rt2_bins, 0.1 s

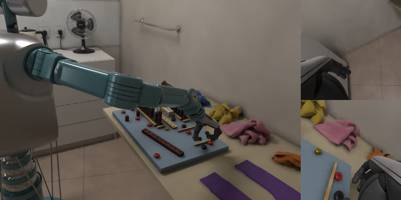R 455 -664 860, 1 0 -100, 72 -69 0, 21, tips 17 22 106, 17 72 107, 6 44 74. L 317 345 825, -14 -1 -99, -99 0 14, 96, tips 15 12 123, 21 -106 124, 4 -106 125. Base. Camera -330 -959 1385, 74 54 -40, 61 -79 4

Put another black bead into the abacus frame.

0 128 128 124 128 128 128 198 128 128 128 128 128 128 128 128 128 128 128 128 128 128 128 0 128 128 128 128 128 128 128 128 128 128 128 128
